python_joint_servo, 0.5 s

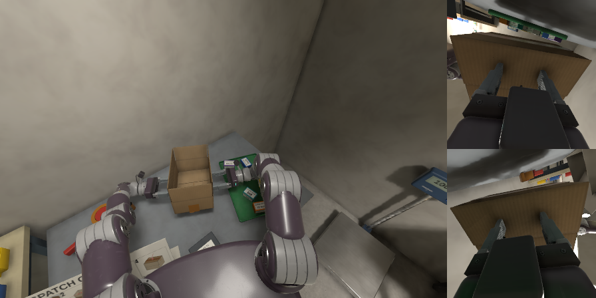R joints 17 74 34 50 -103 -90 -152, 492 -96 119, 10 99 -9, -99 11 11, 76. L joints 17 92 33 5 -110 -105 -128, 514 116 122, -11 -99 -9, 99 -11 -10, 76. Torso joints 773. Base. Camera 22 -21 869, 66 -18 -73, -26 -97 0
right.servo_j([0.305, 1.287, 0.600, 0.867, -1.794, -1.564, -2.656])
right.gripper.move(0.076)
left.servo_j([0.301, 1.610, 0.572, 0.079, -1.917, -1.824, -2.226])
left.gripper.move(0.076)
torso.move(0.773)
base.move(0.000, 0.000, 0.000)

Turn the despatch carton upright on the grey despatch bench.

right.servo_j([0.277, 1.233, 0.646, 0.882, -1.877, -1.286, -2.749])
left.servo_j([0.280, 1.453, 0.602, 0.341, -2.103, -1.528, -2.461])
left.gripper.move(0.075)
torso.move(0.775)
